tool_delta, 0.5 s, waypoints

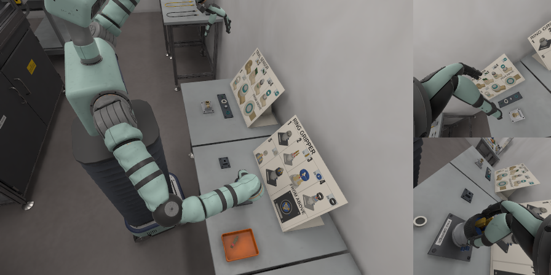R 163 851 428, 0 100 2, 12 -1 99, 51, tips 13 8 105, 18 70 105, 3 71 105. L 52 415 877, 0 100 0, -92 0 -39, 81, tips 13 10 103, 18 -89 104, 3 -90 105. Base. Camera 960, 2 78 63, 100 -2 0

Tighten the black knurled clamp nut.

R500501501500500614485t502518498i499486498m500491499 L500499500500500500500 B500500500
